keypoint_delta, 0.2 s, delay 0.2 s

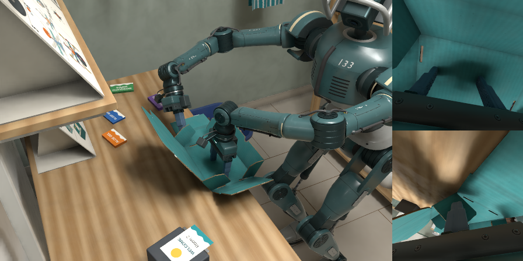R -60 927 1119, 22 75 -63, 49 47 73, 0. L 60 964 983, -9 100 -4, -39 0 92, 79. Base. Camera 1840, -1 64 77, 100 2 0

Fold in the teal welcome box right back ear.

R517506449504496498499499499 L499510501501503500505499492 B500500500
